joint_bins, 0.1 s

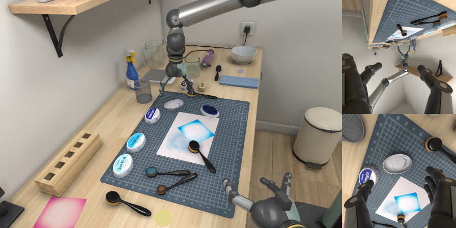R joints 12 74 -21 61 -72 -10 -106, 383 -694 837, 5 -2 -100, -98 17 -5, 117, tips 0 -68 145, 23 66 147, 0 66 147, -23 66 147. L joints 52 25 -81 76 -36 34 -72, 472 -118 912, -22 -93 -29, 93 -29 21, 81, tips 0 52 145, 23 -100 132, 0 -47 147, -23 -100 132. Torso joints 811. Camera 758 122 1393, -31 -73 -61, -90 43 -7

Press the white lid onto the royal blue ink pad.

140 125 122 117 124 124 113 237 128 128 128 128 128 128 128 128 128 128 128 128 112 125 138 126 139 130 137 169 128 128 128 128 128 128 128 128 128 128 128 128 128
